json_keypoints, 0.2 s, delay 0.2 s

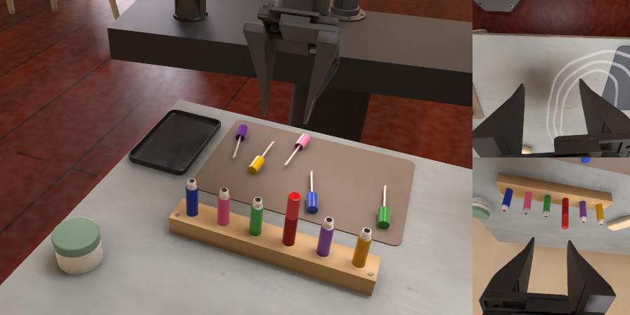R 507 -58 162, 64 -5 -77, 7 100 0, 45. L 397 300 103, 0 4 -100, 3 100 4, 75. Camera 1019 -23 471, -79 -14 -60, -20 98 4
{"right": {"points": [430.4, -52.9, 254.6, 504.6, -91.0, 162.4, 509.5, -25.9, 162.5]}, "left": {"points": [397.6, 295.5, 222.9, 399.1, 347.6, 104.8, 395.8, 252.8, 101.1]}}

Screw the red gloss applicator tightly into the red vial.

{"done": true}
